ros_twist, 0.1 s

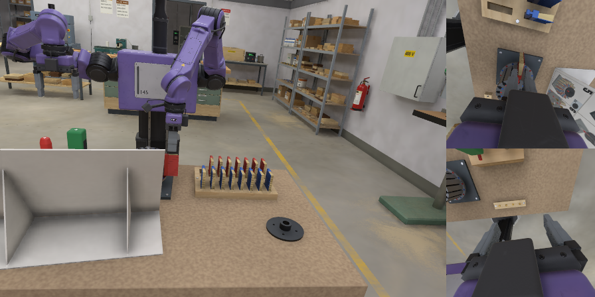R 370 -318 289, 0 0 -100, 0 -100 0, 94. L 483 55 157, 0 -2 -100, 100 -5 1, 15. Base. Camera 1401 19 515, -91 21 -36, 18 98 10

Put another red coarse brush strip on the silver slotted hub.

right_twist: {linear: {x: 0.000, y: 0.000, z: 0.000}, angular: {x: 0.00, y: 0.00, z: 0.00}}
right_gripper: {position: 0.094}
left_twist: {linear: {x: -0.029, y: 0.069, z: 0.021}, angular: {x: 0.00, y: -0.01, z: -0.81}}
left_gripper: {position: 0.015}
cmd_vel: {linear: {x: 0.000, y: 0.000}, angular: {z: 0.00}}
